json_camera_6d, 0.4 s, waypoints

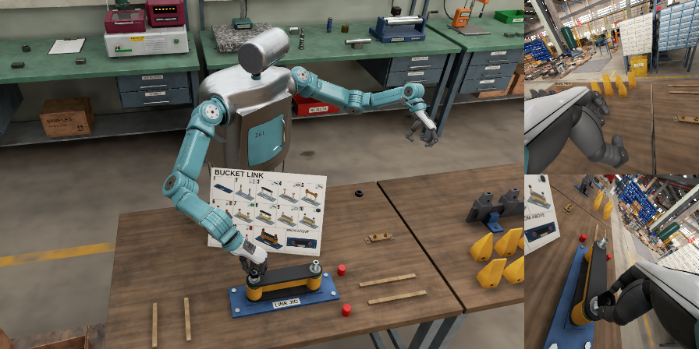R -24 300 1180, -1 79 61, 96 17 -21, 13, tips 16 27 124, 16 66 125, 7 45 63. L 630 -118 1547, -29 92 26, -77 -39 51, 28, tips 16 -17 107, 16 -77 107, 7 -43 74. Base. Camera 1118, 2 -79 -62
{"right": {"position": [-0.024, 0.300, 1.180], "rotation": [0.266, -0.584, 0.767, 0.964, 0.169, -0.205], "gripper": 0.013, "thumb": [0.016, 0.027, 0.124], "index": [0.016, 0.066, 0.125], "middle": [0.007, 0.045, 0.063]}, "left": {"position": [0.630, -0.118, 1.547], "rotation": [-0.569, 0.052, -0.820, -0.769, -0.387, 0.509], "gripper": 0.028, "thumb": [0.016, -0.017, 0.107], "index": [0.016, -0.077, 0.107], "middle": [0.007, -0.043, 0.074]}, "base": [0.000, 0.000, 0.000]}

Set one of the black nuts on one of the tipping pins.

{"right": {"position": [-0.024, 0.312, 1.189], "rotation": [0.380, -0.561, 0.735, 0.925, 0.246, -0.290], "gripper": 0.000, "thumb": [0.018, 0.047, 0.118], "index": [0.019, 0.046, 0.118], "middle": [0.007, 0.045, 0.063]}, "left": {"position": [0.630, -0.117, 1.547], "rotation": [-0.569, 0.053, -0.820, -0.769, -0.388, 0.508], "gripper": 0.028, "thumb": [0.016, -0.017, 0.106], "index": [0.016, -0.077, 0.107], "middle": [0.007, -0.043, 0.074]}, "base": [0.000, 0.000, 0.000]}
